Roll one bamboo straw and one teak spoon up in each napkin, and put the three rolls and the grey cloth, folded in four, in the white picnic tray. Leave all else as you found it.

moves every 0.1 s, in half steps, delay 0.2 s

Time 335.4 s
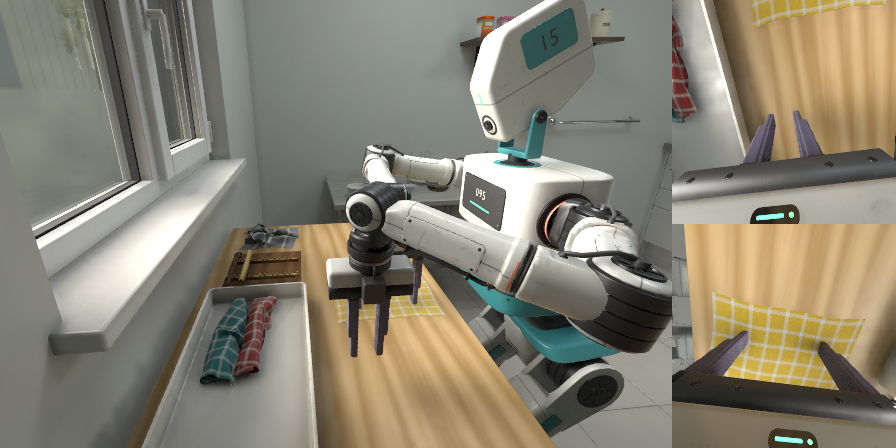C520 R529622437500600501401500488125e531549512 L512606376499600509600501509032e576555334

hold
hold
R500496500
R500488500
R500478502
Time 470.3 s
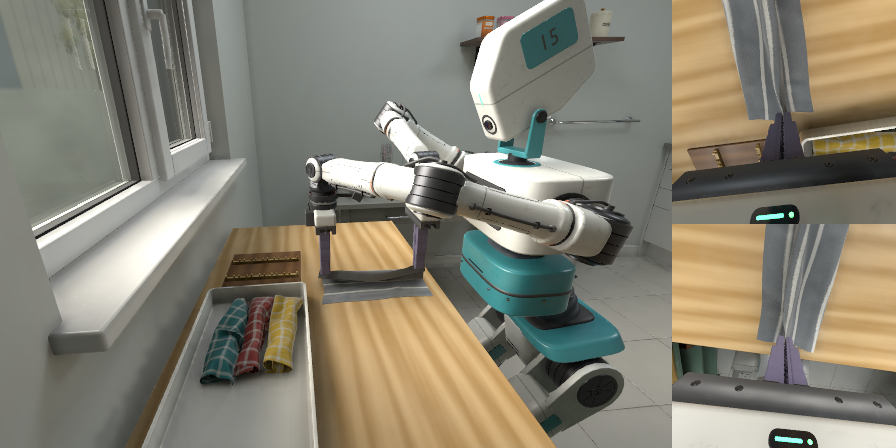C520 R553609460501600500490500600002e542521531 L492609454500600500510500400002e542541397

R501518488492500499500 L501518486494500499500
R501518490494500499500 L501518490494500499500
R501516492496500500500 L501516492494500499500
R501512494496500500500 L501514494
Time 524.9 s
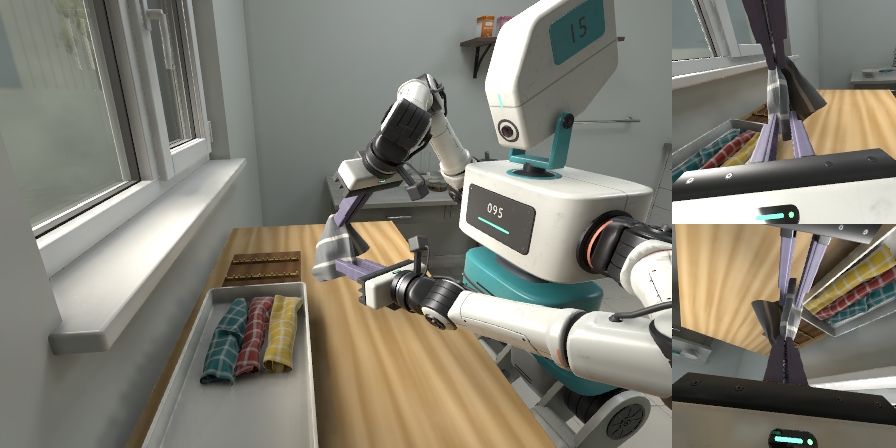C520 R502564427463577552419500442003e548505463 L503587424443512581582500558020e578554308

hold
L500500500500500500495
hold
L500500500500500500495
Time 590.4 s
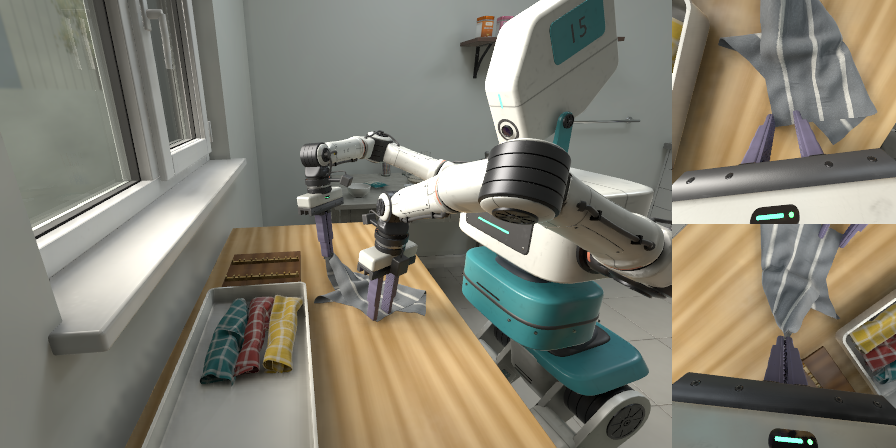C520 R493605471510599492436500423002e533542536 L523620425491599511580500561033e554526352

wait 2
L500504500
hold
L500506500
hold
L500506500500500500496
hold
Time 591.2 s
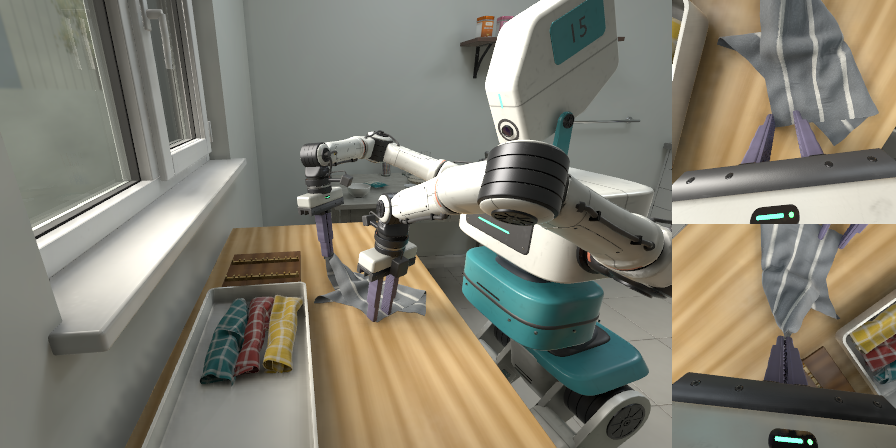C520 R494605471510599492436500423002e533542536 L523621425491599511580500560033e554527353

L500506500500500500496
hold
hold
hold
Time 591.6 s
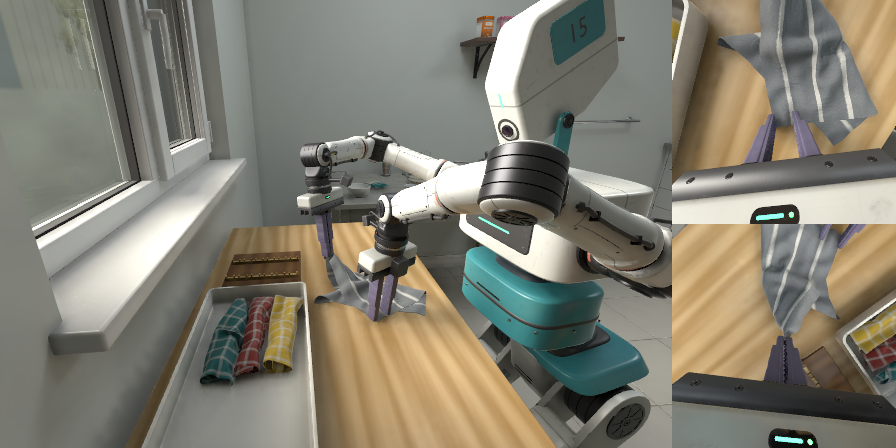C520 R494605471510599492436500423002e533542536 L523621425491599511580500560029e554527353

L500506500500500500496
hold
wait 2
L502506500500500500496
hold
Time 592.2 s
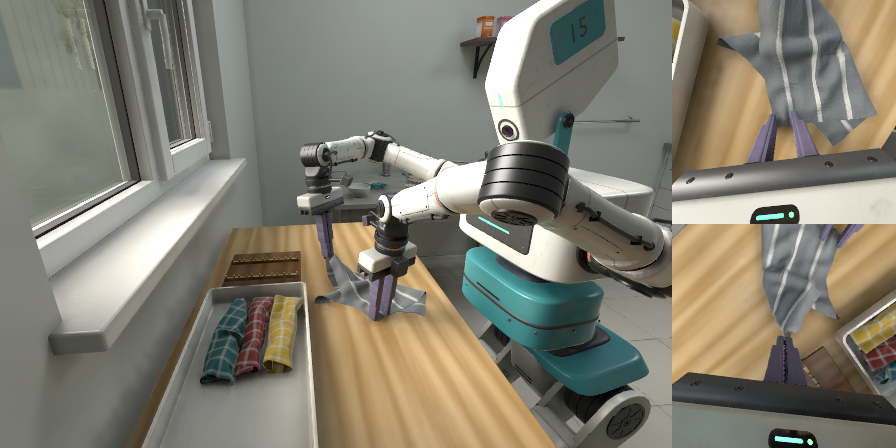C520 R494605471510599492436500423002e533542536 L523621425491599511580500561026e554527353

hold
L502508500
L502508500500500498496
L502506500
L502506500
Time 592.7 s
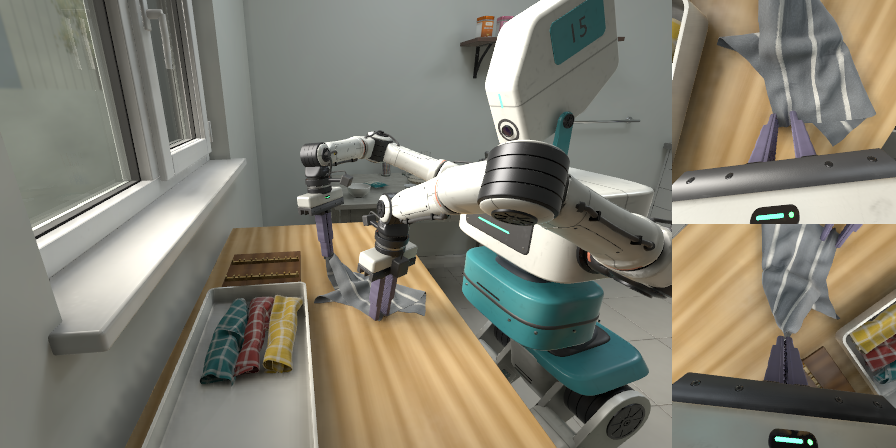C520 R494605471510599492436500423002e533542536 L523621425491599511580500561018e554527353

hold
L502508500500500500496
hold
L502506500
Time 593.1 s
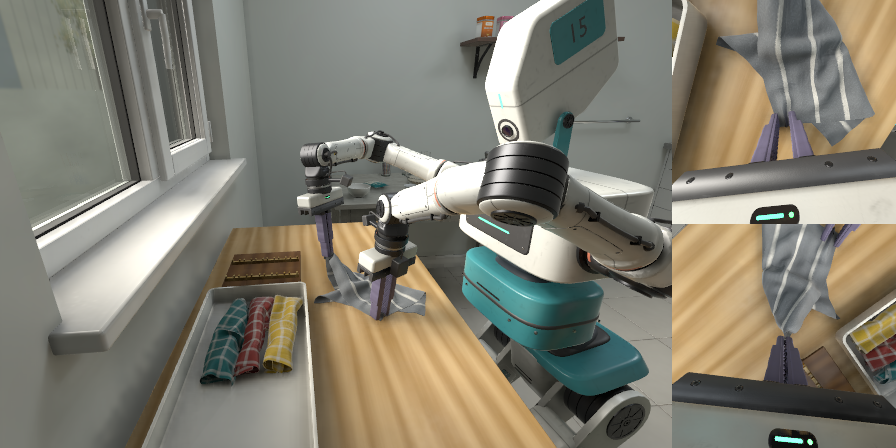C520 R494605471510599492436500423002e533542536 L523621425492599511580500561014e554527353

hold
L502508500500500500497
L504508500500500500497
hold
hold
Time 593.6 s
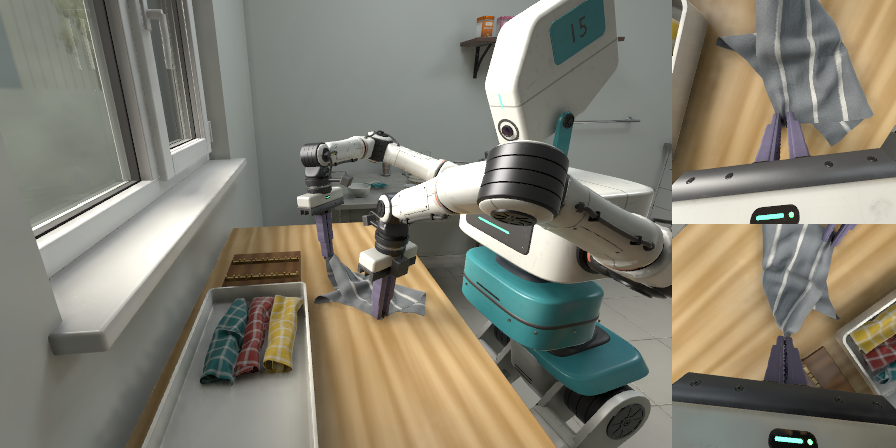C520 R494605471510599492436500423002e533542536 L524621426492599511579500561011e554527353

L504508500500500500497
hold
hold
hold
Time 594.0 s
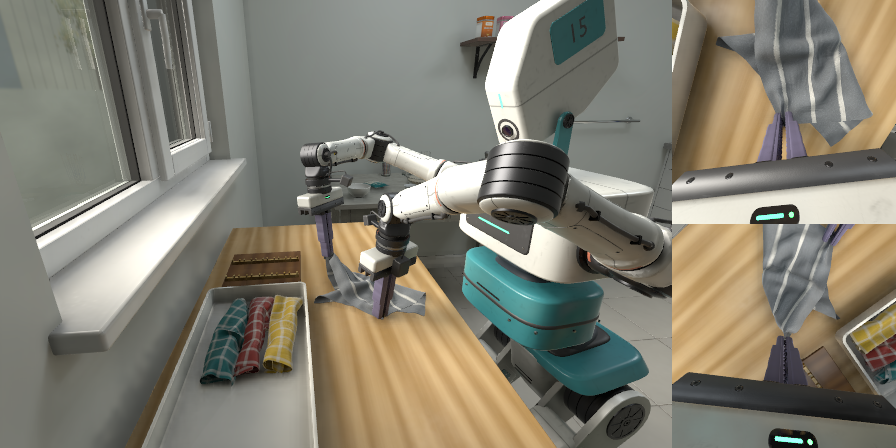C520 R494605471510599492436500423002e533542536 L524621426491599511579500561007e554527353

L504508500500500498497
hold
L504506500500502498504
L504508500
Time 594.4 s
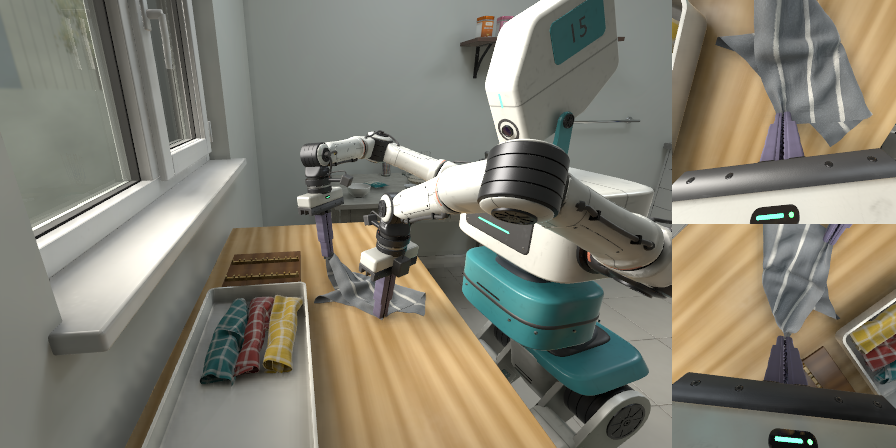C520 R494605471510599492436500423002e533542536 L524621426491599511579500561003e554526353

L502508500500500500497
L504508502
hold
hold
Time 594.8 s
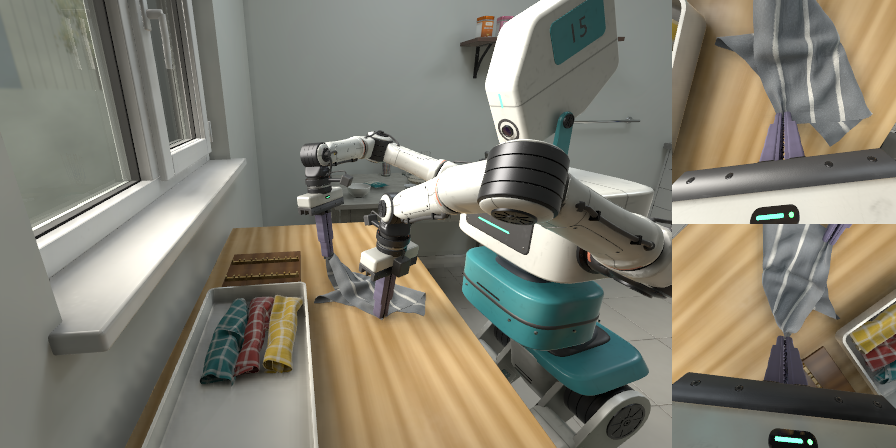C520 R494605471510599492436500423002e533542536 L524621426491599511579500561003e554527353

L504508502
hold
hold
L504506500
hold
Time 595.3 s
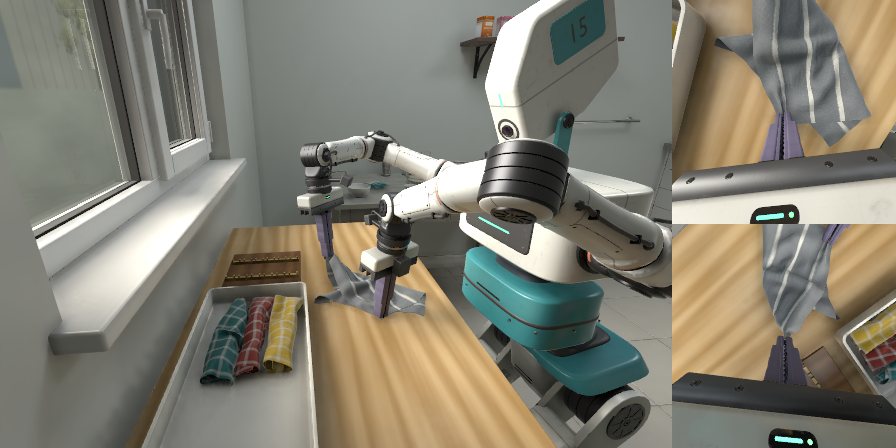C520 R494605471510599492436500423002e533542536 L524621426491599511579500561002e554526353

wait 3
R502498498500502500500 L506498497
R504496496500504502500 L511490493498502498500
R507494495500506502500 L511480491
R507492495500506500500 L511474489
